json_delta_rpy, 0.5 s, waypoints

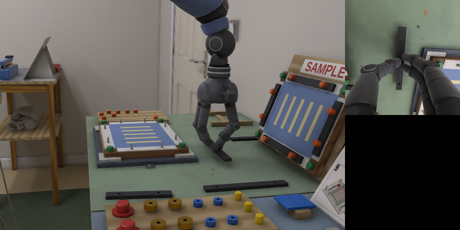R 869 -165 43, 0 0 -100, -98 -22 0, 0, tips 0 -14 176, 15 7 177, -15 7 177. Base. Camera 721 -1117 339, 3 97 -23, 100 -2 3

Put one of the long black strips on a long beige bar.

{"arm": {"position": {"x": -78.5, "y": 51.7, "z": 44.0}, "rotation": {"roll": 0.0, "pitch": 0.0, "yaw": 0.1}, "thumb": {"thumb_x": 0.0, "thumb_y": 8.5, "thumb_z": -3.8}, "index": {"index_x": 0.0, "index_y": -6.8, "index_z": -3.3}, "middle": {"middle_x": 0.0, "middle_y": -6.4, "middle_z": -3.2}}, "base": {"forward": 0.4, "left": 0.0, "turn_left": 0.0}}
